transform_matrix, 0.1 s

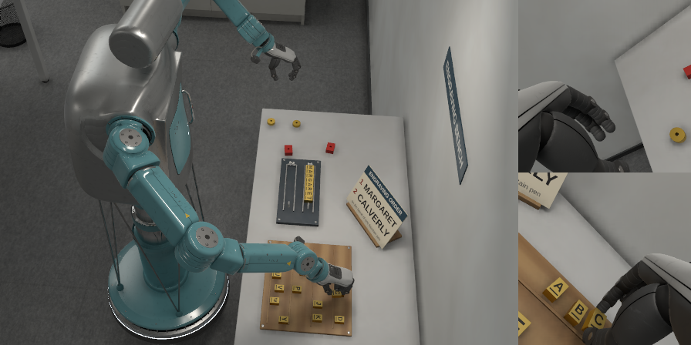R 600 -355 853, 3 0 -100, 100 6 3, 11, tips 15 28 124, 16 64 125, 7 44 63. L 407 369 979, 0 -1 -100, -97 -24 0, 35, tips 15 -22 124, 24 -72 125, 6 -72 125. Base. Camera 458 -1265 2446, -5 64 -77, 100 8 0
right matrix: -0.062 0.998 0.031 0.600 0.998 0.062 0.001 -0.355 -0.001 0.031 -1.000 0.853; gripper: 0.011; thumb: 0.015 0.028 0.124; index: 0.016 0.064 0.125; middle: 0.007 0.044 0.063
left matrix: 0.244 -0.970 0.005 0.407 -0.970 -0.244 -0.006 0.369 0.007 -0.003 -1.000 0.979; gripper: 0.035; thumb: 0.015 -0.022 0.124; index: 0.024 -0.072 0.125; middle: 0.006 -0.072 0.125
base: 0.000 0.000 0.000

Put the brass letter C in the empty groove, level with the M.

right matrix: -0.057 0.998 0.031 0.583 0.998 0.057 0.000 -0.303 -0.002 0.031 -1.000 0.858; gripper: 0.000; thumb: 0.016 0.040 0.121; index: 0.017 0.052 0.121
left gripper: 0.036; index: 0.023 -0.072 0.125; middle: 0.006 -0.073 0.125
